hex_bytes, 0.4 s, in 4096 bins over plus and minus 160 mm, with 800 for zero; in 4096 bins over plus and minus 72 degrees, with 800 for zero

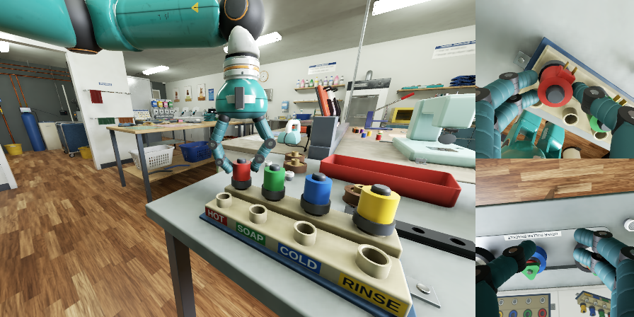R 447 44 -135, 1 100 0, -79 1 62, 40, tips 0 -29 146, 12 28 147, -12 28 146. L 7 97 292, 1 100 -1, 100 -1 -9, 33, tips 0 26 145, 12 -25 146, -12 -23 146. Base. Camera 187, 0 28 96, 100 0 0

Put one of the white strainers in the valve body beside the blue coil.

800800800800800800AEE8008008008008008008008008007FE7FE786800800800AF080082580E8007E880E8007DA80E800800800
